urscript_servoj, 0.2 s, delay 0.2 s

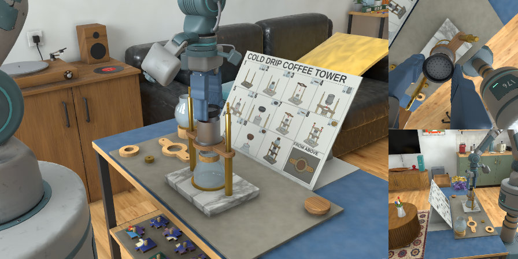R joints -11 22 118 -1 43 -108, 475 84 221, -5 -2 -100, -86 -50 5, 56. Torso joints 202. Base. Camera 44 -644 542, 45 80 -39, 86 -50 -4
servoj([-0.1936, 0.3839, 2.0513, -0.0187, 0.7525, -1.8899])
rq_move(95)
set_torso([0.202])
set_base([0.000, 0.000, 0.0000])

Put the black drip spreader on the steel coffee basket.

servoj([-0.1912, 0.3922, 2.0605, -0.0125, 0.7246, -1.8970])
rq_move(120)
set_base([0.000, 0.000, 0.0001])
